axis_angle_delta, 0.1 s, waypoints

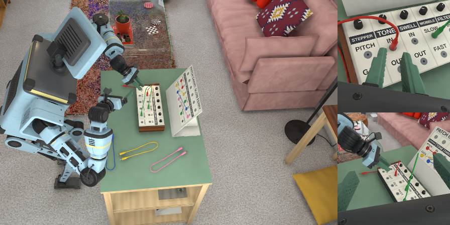R 439 -133 1112, 48 84 -27, 87 -40 29, 110. L 561 113 858, 65 -36 -67, -49 -87 0, 22. Base. Camera 464 -1159 2350, 13 58 -81, 99 -11 8

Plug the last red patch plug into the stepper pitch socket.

right position: 0.0 0.0 0.0
left position: 0.0 0.0 0.2; rotation: 0.37 0.60 0.71 0.3; gripper: 3.4
base: 0.0 0.0 0.0
